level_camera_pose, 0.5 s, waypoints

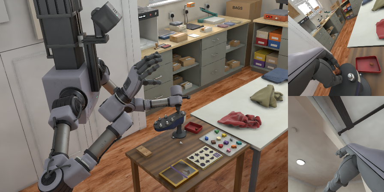R 21 402 975, 95 -9 30, -2 -97 -23, 96, tips 15 -12 123, 26 105 124, 5 106 125, -16 106 122, -40 102 103. L 169 1043 1772, -1 100 0, -8 0 -100, 24, tips 15 -27 124, 22 -67 125, 5 -66 125, -11 -40 65, -27 -38 59. Base. Camera 1232, -3 46 89, 100 7 0
R505601494595491530498403477096t500500500i500500500m500500500r500500500l500500500 L542761693499600500492500400024t500500500i500500500m500500500r500500500l500500500 B500500500

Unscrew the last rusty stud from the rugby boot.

R505601494595491529497403477096 L542761693499600500405499467024i500499500r500500501
